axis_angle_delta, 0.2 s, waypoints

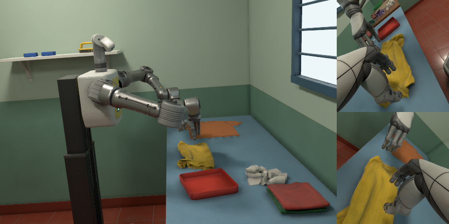R 534 6 930, 5 2 -100, 12 99 2, 53, tips 13 16 134, 25 86 136, 7 86 136, -11 86 131. L 459 209 926, 5 -2 -100, -25 97 -3, 54, tips 13 -16 134, 25 -86 135, 6 -86 135, -11 -86 131. Base. Camera 407 -1787 1482, 0 98 -22, 100 -1 -7

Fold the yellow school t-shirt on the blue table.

right position: 2.6 5.9 -0.2; rotation: 0.32 0.51 -0.80 3.5; gripper: 5.4; thumb: 0.0 -0.1 0.0; index: 0.0 0.0 0.0; middle: 0.0 0.1 0.0; ring: 0.0 0.0 0.0
left position: 0.0 -0.3 -0.7; rotation: -0.20 0.72 0.67 2.7; gripper: 5.3; thumb: 0.0 0.0 0.0; index: 0.0 0.0 0.0; middle: 0.0 0.0 0.0; ring: 0.0 0.0 0.0
base: 0.1 0.0 0.0
